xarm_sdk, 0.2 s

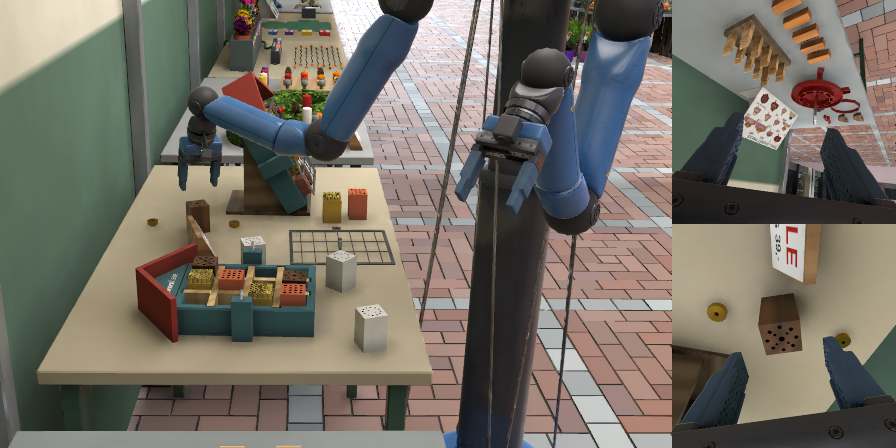R 84 -751 139, -15 -22 -96, 83 -56 1, 71. L 554 132 406, 69 -12 -71, 17 99 0, 72. Base. Camera 1655 456 797, -83 -43 -36, -47 88 2
right.set_servo_cartesian([84.1, -750.8, 139.4, 179.7, 15.4, 55.5])
right.set_gripper_position(639)
left.set_servo_cartesian([554.3, 131.6, 405.8, -180.0, 44.8, 170.2])
left.set_gripper_position(652)
base.move(0.0, 0.0, 0.0)

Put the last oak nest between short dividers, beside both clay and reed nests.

right.set_servo_cartesian([73.2, -759.0, 116.1, 180.2, 14.9, 53.2])
left.set_servo_cartesian([554.6, 132.1, 405.6, -180.1, 44.7, 170.2])
base.move(0.2, 0.1, 0.0)
